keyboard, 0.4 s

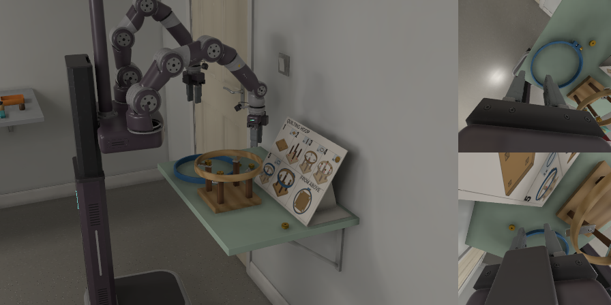R 104 804 2135, -1 100 0, -38 -1 -92, 39. L -159 690 2369, -1 100 -1, 73 0 -69, 39. Base. Camera 972, 0 37 93, 100 1 0

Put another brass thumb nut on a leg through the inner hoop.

R> a11 f26 w57 q15
